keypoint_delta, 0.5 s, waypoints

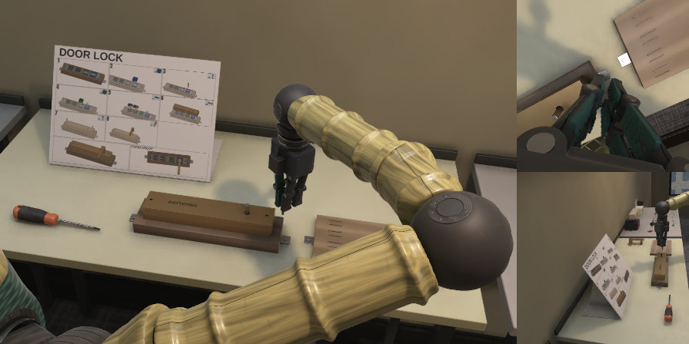R 102 789 919, 2 100 0, 59 -1 -81, 8. Base. Camera 910, 3 62 79, 100 -5 0

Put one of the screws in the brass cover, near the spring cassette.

R472507508503500494494500506 B500500500
